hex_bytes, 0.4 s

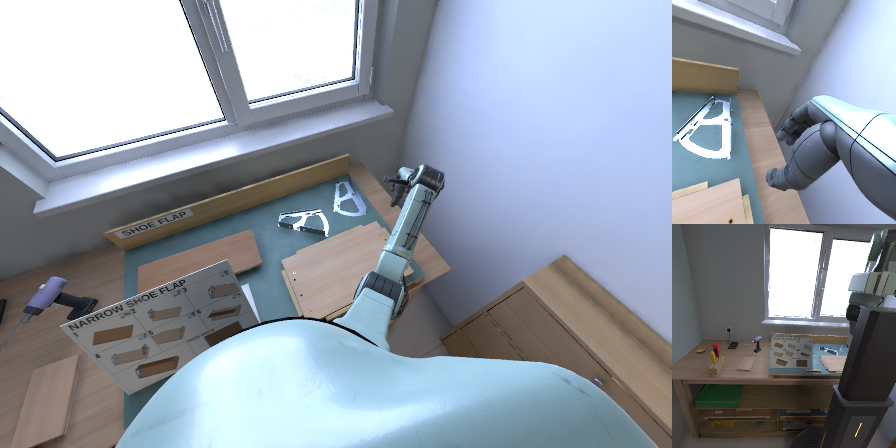R 221 693 648, -17 98 10, 26 -5 96, 52, tips 19 15 149, 30 85 150, 8 88 150, -13 48 80. Base. Head -26 54. Camera 902, 0 80 59, 100 0 0

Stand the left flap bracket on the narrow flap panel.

9888F997871A904B48C5F8008AB8018017B38028007A7800800800800800800800800800
